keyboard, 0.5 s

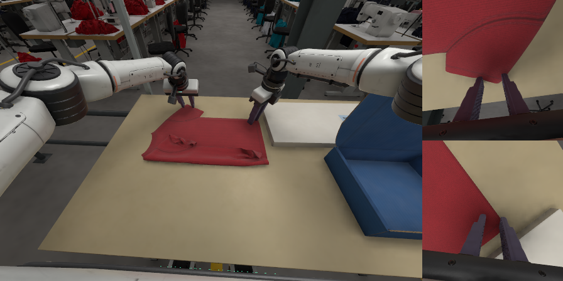R 182 422 493, -11 99 13, 75 0 67, 28. L -110 419 598, 2 88 47, -100 0 5, 36. Base. Head 3 49. Camera 1258, 0 75 66, 100 0 0

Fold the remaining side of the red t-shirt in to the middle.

R> a4 s4 x17 L> x14
